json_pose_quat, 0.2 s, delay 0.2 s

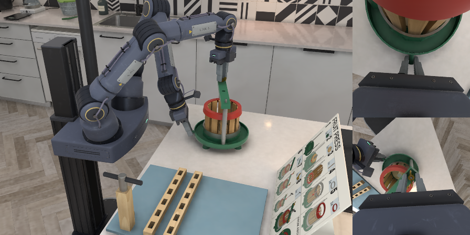R 509 62 234, 0 0 -100, 52 85 0, 22. L 403 -55 33, 36 7 -93, 19 -98 1, 13. Base. Camera 643 -1261 789, -21 85 -49, 97 23 -1
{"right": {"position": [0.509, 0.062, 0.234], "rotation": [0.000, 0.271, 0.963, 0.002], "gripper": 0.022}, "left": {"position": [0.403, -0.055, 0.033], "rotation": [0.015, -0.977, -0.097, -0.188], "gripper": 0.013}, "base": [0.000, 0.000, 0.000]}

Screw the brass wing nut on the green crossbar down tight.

{"right": {"position": [0.510, 0.062, 0.232], "rotation": [0.004, 0.323, 0.946, 0.002], "gripper": 0.000}, "left": {"rotation": [0.016, -0.977, -0.097, -0.189], "gripper": 0.000}}
